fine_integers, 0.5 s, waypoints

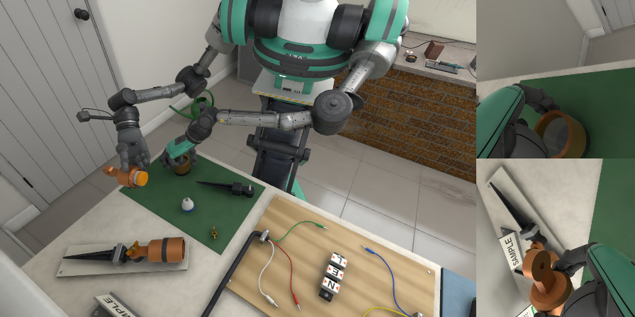R 573 -303 999, 75 66 6, 9 -2 -100, 44, tips 20 18 124, 24 75 125, 6 77 125, -10 43 56, -22 42 51. L 380 -285 858, 1 1 -100, -44 90 0, 67, tips 15 -7 125, 24 -89 126, 6 -90 125, -10 -40 66, -21 -39 59. Base. Camera 857 70 1481, -66 -21 -72, -33 94 3
57271,-30300,99889,-14451,5921,-7380,4370,1987,1755,12420,2405,7504,12520,634,7746,12473,-1005,4313,5589,-2180,4151,5131,38012,-28530,85810,-7073,30475,54,6732,1515,-718,12474,2372,-8937,12562,616,-8962,12534,-989,-3996,6577,-2089,-3898,5944,0,0,0

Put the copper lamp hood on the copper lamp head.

57265,-30291,99905,-14452,5919,-7381,2893,2248,5955,10822,2131,5301,11922,604,5573,11773,-1035,4256,5602,-2127,4107,5172,38084,-28580,85892,-7077,30472,41,6336,1506,-702,12471,2374,-8513,12549,615,-8594,12533,-997,-4053,6624,-2054,-3906,5984,3,0,3
